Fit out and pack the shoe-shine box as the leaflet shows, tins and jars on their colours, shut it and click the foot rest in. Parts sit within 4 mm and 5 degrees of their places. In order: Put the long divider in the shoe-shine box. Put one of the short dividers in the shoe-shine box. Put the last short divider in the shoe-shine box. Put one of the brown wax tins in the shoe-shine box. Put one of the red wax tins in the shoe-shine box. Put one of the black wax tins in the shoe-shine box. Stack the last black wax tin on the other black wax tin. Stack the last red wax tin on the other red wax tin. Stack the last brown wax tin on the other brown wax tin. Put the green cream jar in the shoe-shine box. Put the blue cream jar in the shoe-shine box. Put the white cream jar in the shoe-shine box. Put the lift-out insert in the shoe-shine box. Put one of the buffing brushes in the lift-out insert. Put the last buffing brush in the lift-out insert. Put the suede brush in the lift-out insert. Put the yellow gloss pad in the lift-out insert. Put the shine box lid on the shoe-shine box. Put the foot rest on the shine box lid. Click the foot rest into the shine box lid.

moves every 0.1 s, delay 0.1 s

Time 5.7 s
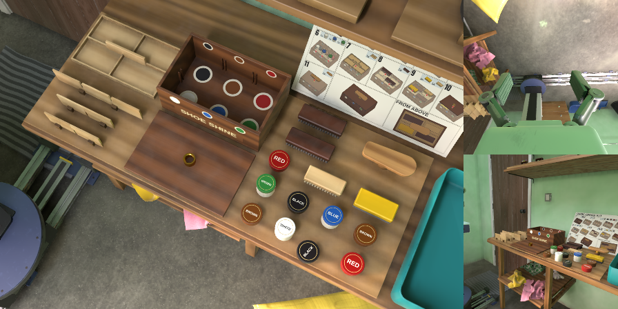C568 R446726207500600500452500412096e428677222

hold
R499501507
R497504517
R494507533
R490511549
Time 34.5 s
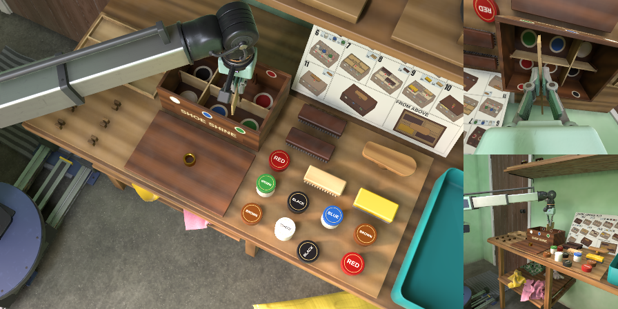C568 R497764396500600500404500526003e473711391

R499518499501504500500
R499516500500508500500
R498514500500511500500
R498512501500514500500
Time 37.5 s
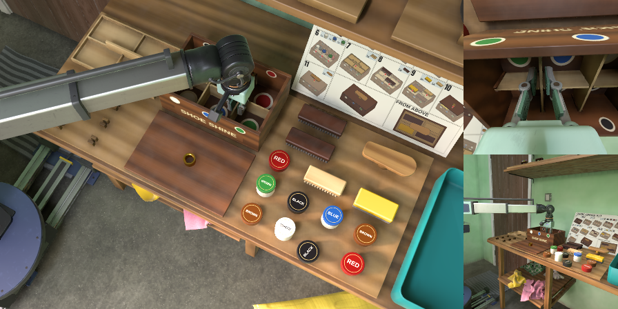C568 R496789397501600500412500548014e471733390

R500448499
R501445494500501500500
R502451484500504500500
R504469469500507500500
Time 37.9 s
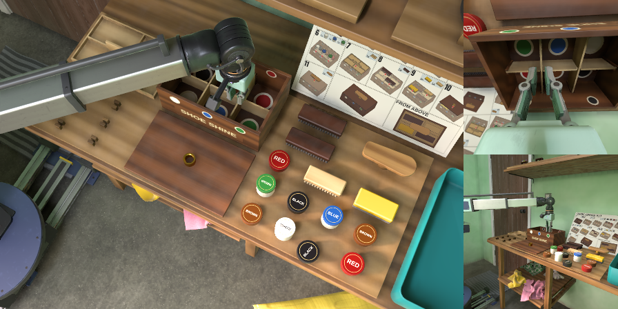C568 R496773396501600500412500548014e471719390

R507490454500511500500
R508509443500513500540
R509520436500515500540
R509524434500516500540
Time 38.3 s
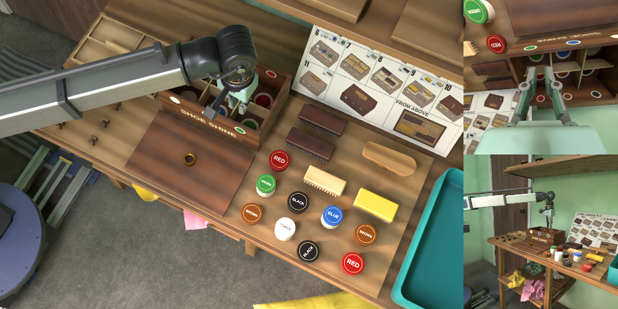C568 R497766386501600500417500555014e472713379

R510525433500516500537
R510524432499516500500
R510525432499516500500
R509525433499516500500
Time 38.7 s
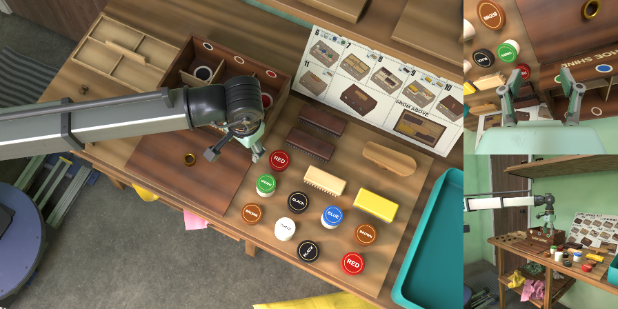C568 R500775361501600501429500571067e475720359

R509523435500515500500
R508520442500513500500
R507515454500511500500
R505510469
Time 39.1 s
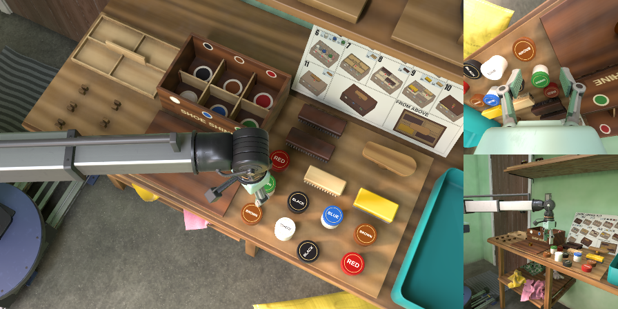C568 R502783339501600500443500582067e477727340

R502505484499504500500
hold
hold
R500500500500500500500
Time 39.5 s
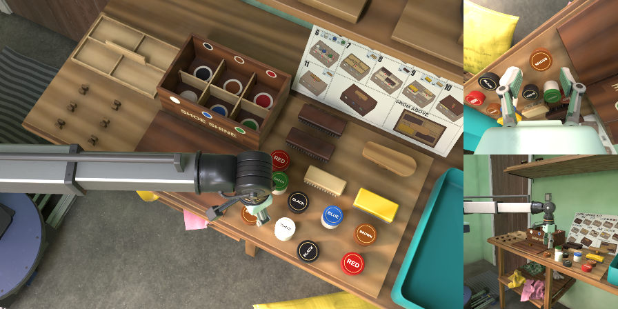C568 R503785331500600500448500586067e478730333

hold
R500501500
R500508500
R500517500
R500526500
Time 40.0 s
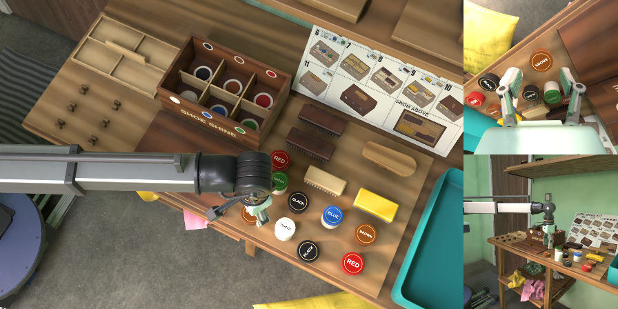C568 R503786331500600500448500586067e478730333

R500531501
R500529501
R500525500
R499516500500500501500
